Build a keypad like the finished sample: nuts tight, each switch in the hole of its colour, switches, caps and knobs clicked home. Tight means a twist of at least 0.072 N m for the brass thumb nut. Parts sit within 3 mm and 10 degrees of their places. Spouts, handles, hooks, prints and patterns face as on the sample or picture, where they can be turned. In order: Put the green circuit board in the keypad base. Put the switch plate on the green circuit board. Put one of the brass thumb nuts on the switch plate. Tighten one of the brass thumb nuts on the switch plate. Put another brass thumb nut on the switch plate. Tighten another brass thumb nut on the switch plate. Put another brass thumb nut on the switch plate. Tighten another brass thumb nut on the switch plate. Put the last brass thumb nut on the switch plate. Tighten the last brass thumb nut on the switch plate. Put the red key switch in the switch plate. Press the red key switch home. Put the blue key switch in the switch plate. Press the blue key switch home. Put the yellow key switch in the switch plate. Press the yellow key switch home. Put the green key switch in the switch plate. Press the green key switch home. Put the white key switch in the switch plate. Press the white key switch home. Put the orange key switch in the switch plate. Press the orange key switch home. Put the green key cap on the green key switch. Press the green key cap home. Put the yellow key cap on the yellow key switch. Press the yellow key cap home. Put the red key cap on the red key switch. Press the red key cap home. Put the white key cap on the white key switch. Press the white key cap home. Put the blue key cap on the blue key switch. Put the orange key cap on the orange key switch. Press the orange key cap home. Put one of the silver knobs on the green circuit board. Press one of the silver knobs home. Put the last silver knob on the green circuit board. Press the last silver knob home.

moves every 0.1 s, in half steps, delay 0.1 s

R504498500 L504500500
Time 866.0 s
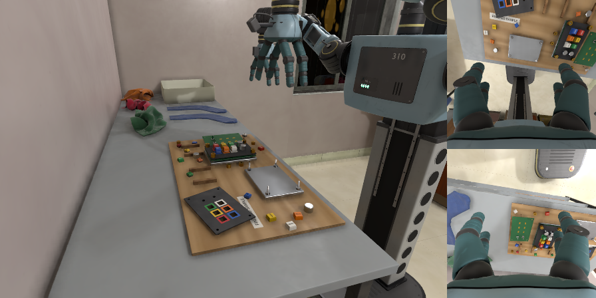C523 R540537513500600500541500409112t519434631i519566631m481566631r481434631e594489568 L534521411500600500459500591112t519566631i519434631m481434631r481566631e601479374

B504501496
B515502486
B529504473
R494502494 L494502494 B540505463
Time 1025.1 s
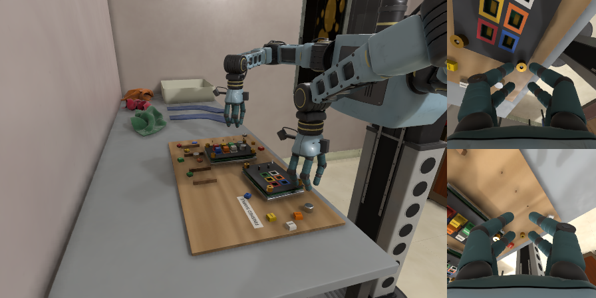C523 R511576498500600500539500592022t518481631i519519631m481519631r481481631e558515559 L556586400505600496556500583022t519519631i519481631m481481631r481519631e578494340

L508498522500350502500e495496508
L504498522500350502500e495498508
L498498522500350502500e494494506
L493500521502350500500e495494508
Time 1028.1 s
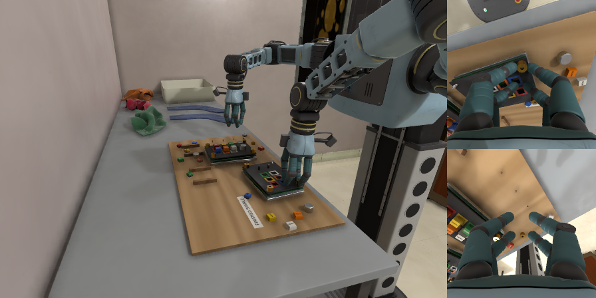C523 R511576498500600500539500592022t518481631i519519631m481519631r481481631e557515559 L547586402493600499502499400014t518516632i519485631m481488632r481510631e576486346

Lm500506500r500495500
Lt500497499i500503499m500504498r500497498
Lt500494498i500508498m500507496r500493496
Lt500491497i500512496m500511494r500489494
Lt500491496i500512495m500512494r500489494
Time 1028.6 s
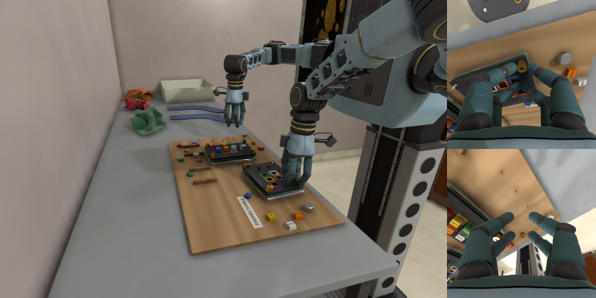C523 R511576498500600500539500592022t518481631i519519631m481519631r481481631e557515559 L547586402493600499502499400011t518514631i519486630m481494630r481505630e576486346

L502498500500502500500t500491496i500512495
L502498502500524500500r500489495
L503498510500560500500
L505498514500598500500
L509498517500626500500
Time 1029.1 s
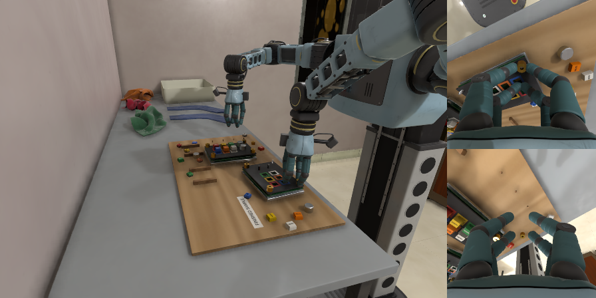C523 R511576498500600500539500592022t518481631i519519631m481519631r481481631e558515559 L547586403494600501475499403010t519513630i519487630m481494630r481505630e576487345

L513498517500640500500e500512494
L519498517500646500500e500512494
L521498512500648500500e500512494
L525498508500650500500e501514490
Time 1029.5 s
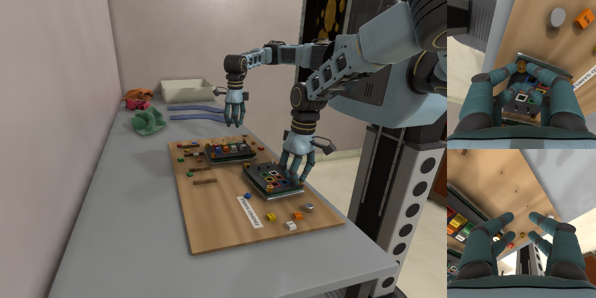C523 R511576498500600500539500592022t518481631i519519631m481519631r481481631e558515559 L549586406497600505413499452010t519513630i519487630m481494630r481505630e576489344

L526498504500650500500e501514490
L526498498500650500500e503514490
L525498492500650500500e505510490
L523498488500650500500
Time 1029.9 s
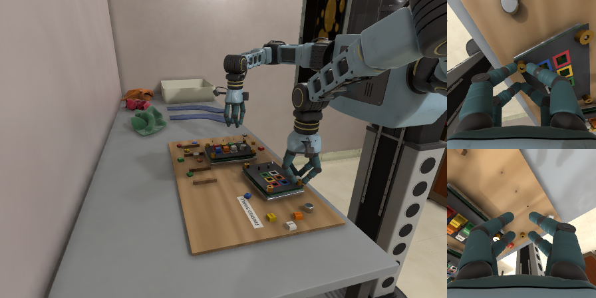C523 R511576498500600500539500592022t518481631i519519631m481519631r481481631e558515559 L553586407502600506406500535010t519513630i519487630m481494630r481505630e576491342

L521498484500650500500
L519498481500650500500
L512498477500650500500
L508498475500648500500e504506496
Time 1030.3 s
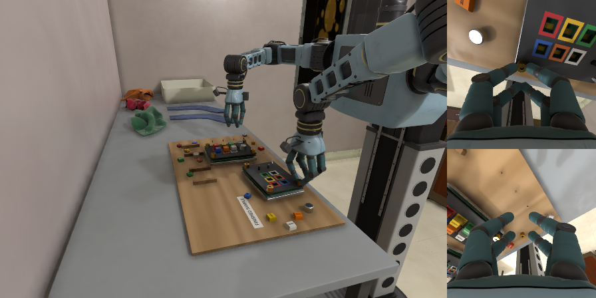C523 R511576498500600500539500592022t518481631i519519631m481519631r481481631e558515559 L556586404506600503465500594010t519513630i519487630m481494630r481505630e577494340

L504498476500648500500e504500496
L498498476500650500500e504498496
L494498476500650502500e504500498
L488498479500650502500
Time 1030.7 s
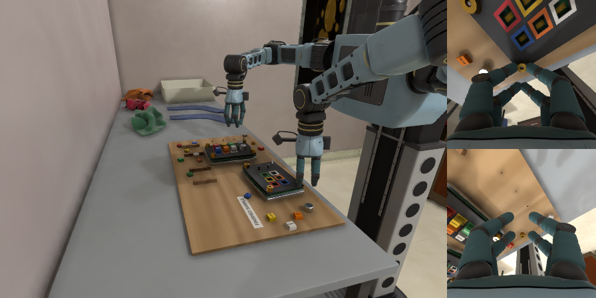C523 R511576498500600500539500592022t518481631i519519631m481519631r481481631e558515559 L556586400506600497548499588010t519514630i519487630m481494630r481505630e578494340

L485498483500650502500
L483498487500650500500
L481498491500650500500e498502502
L480498495500650500500e496498506
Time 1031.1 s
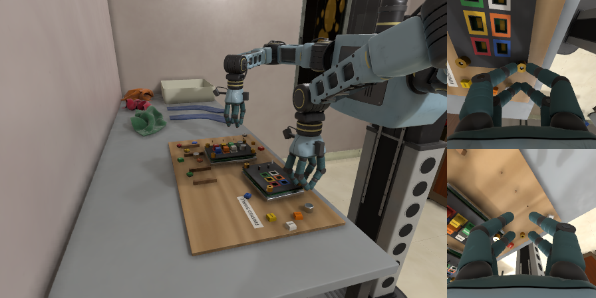C523 R511576498500600500539500592022t518481631i519519631m481519631r481481631e558515559 L553586398502600494598500522010t519513630i519487630m481494630r481505630e578495339

L480498501500650500500
L480498507500648500500
L483498511500642502500
L487498513500628502500
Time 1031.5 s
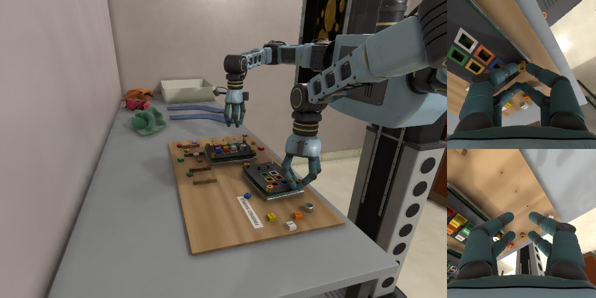C523 R511576498500600500539500592022t518481631i519519631m481519631r481481631e558515559 L549586398497600495581499441010t519513630i519487630m481494630r481505630e577495340

L493498511500598500500
L496498506500558500500t500492498i501513495
L500498504500526500500
Le500494502
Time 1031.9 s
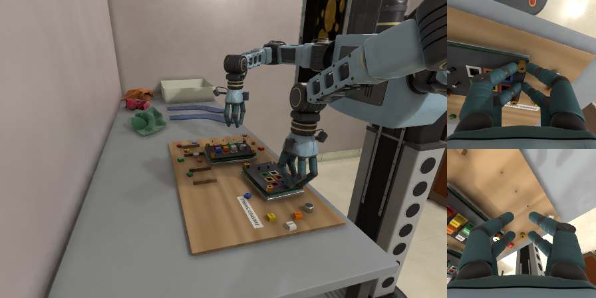C523 R511576498500600500539500592022t518481631i519519631m481519631r481481631e558515559 L547586400495600497549500413010t519514631i519487630m481494630r481505630e577495340

hold
hold
hold
hold
hold
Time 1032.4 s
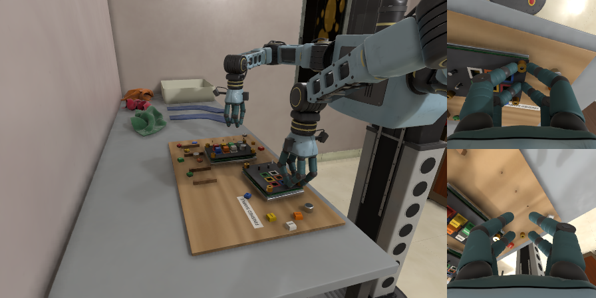C523 R511576498500600500539500592022t518481631i519519631m481519631r481481631e558515559 L547586400495600497548500412010t519514631i519487630m481494630r481505630e577495340

hold
hold
L502498502
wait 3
L502498500500498500500t500496499i500506498m500506498r500494498
L504498500500492500500t500499500i500499500m500499500r500499500
L506498496500460500500t500502500i500498500m500498500r500502500
L509498491500426500500t500504500i500496500m500496500r500504500
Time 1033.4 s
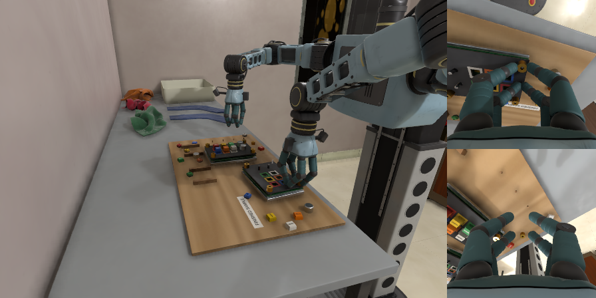C523 R511576498500600500539500592022t518481631i519519631m481519631r481481631e558515559 L548586400495600496554500416013t519516632i519486631m481492631r481506631e577495340

L515498487500392500500t500506499i500493500m500490500r500511500e504498496
L519498487500372500500t500506499i500495500r500511500e504496498
L521498488500362500500t500501499i500498500e504496498
L524500494500358500500m500496500r500505500e504496496
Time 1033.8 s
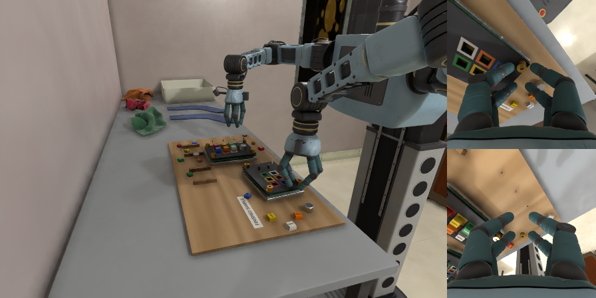C523 R511576498500600500539500592022t518481631i519519631m481519631r481481631e558515559 L550586398498600494594500467024t519521631i519481631m481483631r481517631e578494340

L524500498500356500500t500498500e502500498
L524500502500356500500
L523500508500356500500
L521500511500356500500e498498504
